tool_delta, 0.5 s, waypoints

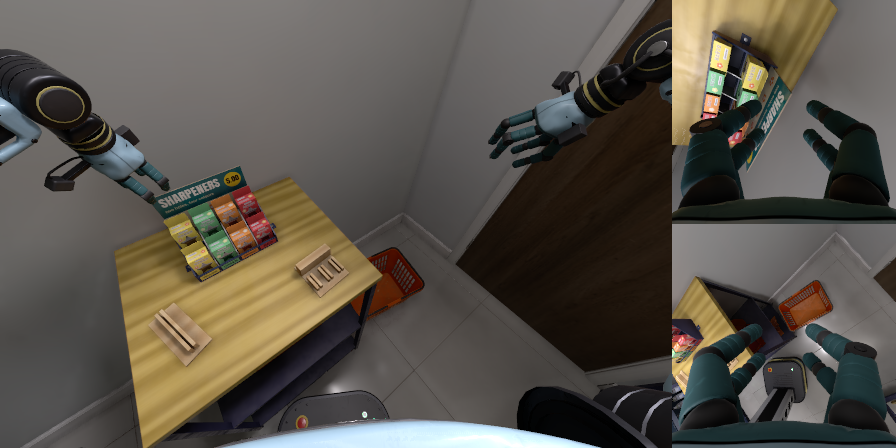R 365 285 441, -29 88 36, 94 33 -4, 44, tips 19 -30 131, 19 30 132, -19 30 131, -19 -30 131. L -396 322 375, -17 93 31, -85 -30 43, 46, tips 19 31 131, 19 -31 131, -19 -31 132, -19 31 131. Base. Camera 575, 0 77 64, 100 0 0

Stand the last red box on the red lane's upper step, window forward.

R500500500500500500501t500499500i500501500m500500500r500499500 L552553510502500480501t500500500i500500500m500500500r500501500
